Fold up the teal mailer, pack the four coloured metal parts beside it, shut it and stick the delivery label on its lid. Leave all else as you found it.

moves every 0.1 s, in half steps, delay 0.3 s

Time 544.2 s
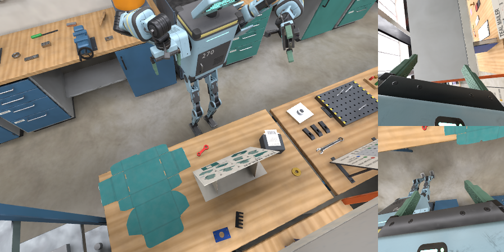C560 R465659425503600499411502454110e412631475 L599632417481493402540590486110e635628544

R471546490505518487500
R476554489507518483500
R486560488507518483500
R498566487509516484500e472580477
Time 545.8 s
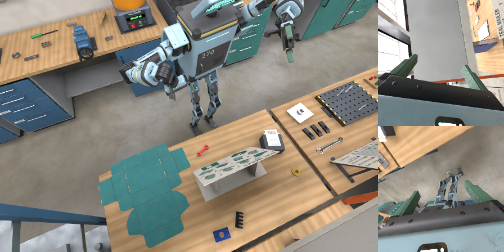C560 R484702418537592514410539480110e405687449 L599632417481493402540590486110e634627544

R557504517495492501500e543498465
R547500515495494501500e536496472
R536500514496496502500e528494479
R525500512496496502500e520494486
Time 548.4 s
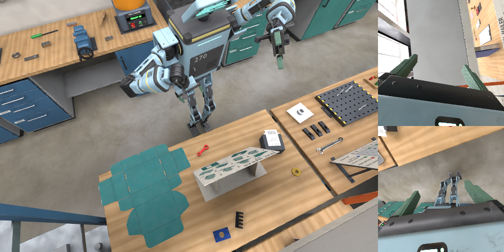C560 R493704415533594512411535470110e409688424 L584632406480493402540590485110e620627532

B503470497
B504470497
B504468497
B504467497
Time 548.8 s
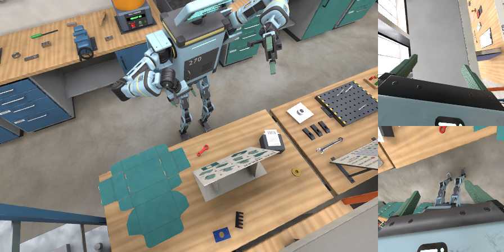C560 R482704408533594512411535471110e398688418 L573632399479493402540590485110e611627525

B504466496
B504465496
B504464496
B504463496
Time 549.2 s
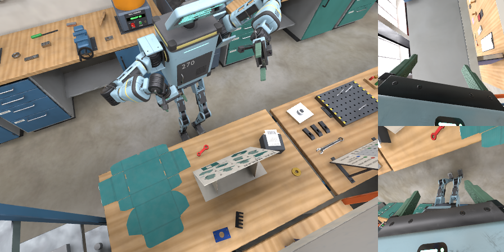C560 R470704400533594511411535472110e386688410 L561633390478493403540590485110e599627515

B504462496
B504462496
B504462496
B504461496
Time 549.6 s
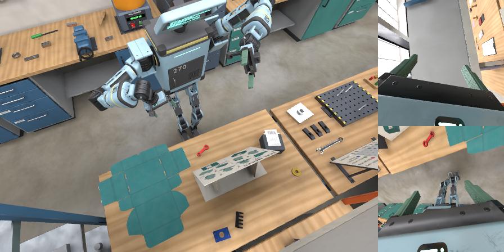C560 R455704391533594511410535473110e371688403 L546632380477493403540590484110e586627505

B505461496
B505460496
B504460496
B504460496
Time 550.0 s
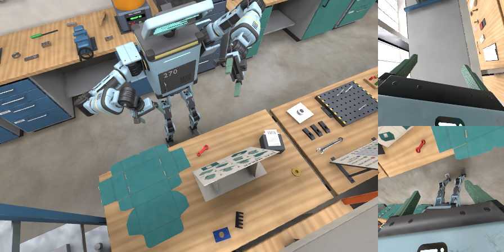C560 R439704382533594510410535474110e355688394 L530632369476493403539590484110e571627494

B505460496
B505460496
B504460496
B504461496
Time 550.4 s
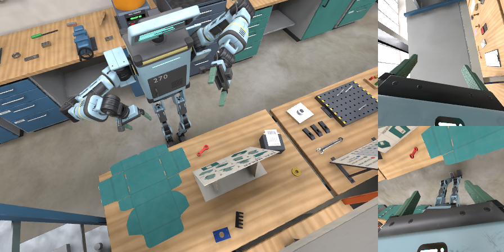C560 R423704372533594510410535475110e339688386 L513632359475493404539590483110e556627483

B504461496
B504462496
B505462496
B505463496
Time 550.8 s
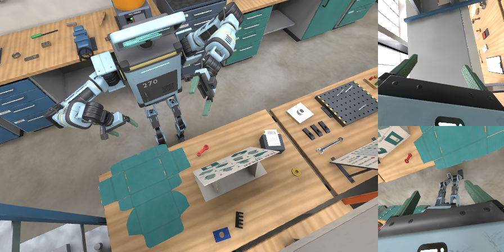C560 R406704363533594510409535476110e323688378 L497633348474493404539590483110e541627472

B504464496
B504465496
B504465497
B504466497
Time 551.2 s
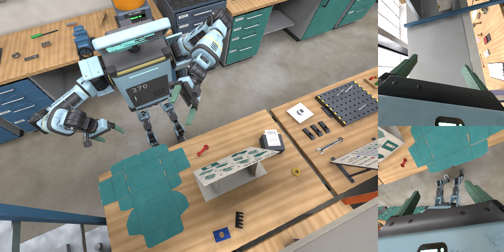C560 R390704355534594509409535477110e307688370 L481632338472493404539590482110e527627462

B503468497
B503469496
B503470497
B503472497
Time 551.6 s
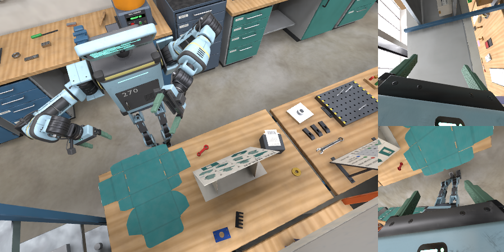C560 R376704347534594509409535478110e293688363 L466632330471493404539590482110e514627453

B503473497
B503475497
B503476498
B503478498
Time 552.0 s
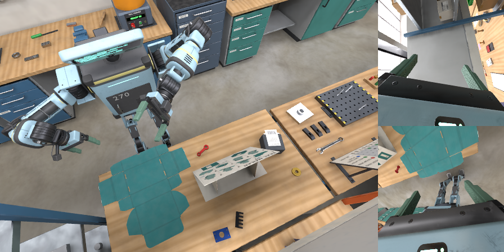C560 R363704341534594508409535479110e281688358 L453632323470493405538590481110e502627445

B503480498
B502481498
B502483498
B502485498
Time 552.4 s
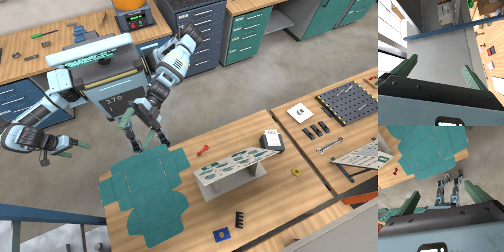C560 R353704335534594508408535480110e271688353 L443632317470493405538590481110e493627438

B501487499
B501488499
B501490499
B501492499
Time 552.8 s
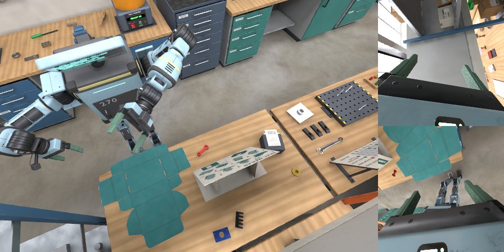C560 R346704332534594508408535481110e263688350 L435632312469493405538590481110e486627434

B501494500
hold
B500499500
hold
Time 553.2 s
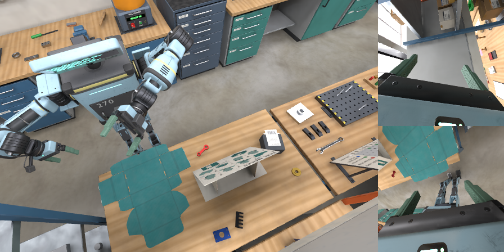C560 R341704330534594508408535481110e259688348 L431632310469493405538590481110e482627432

hold
hold
hold
hold
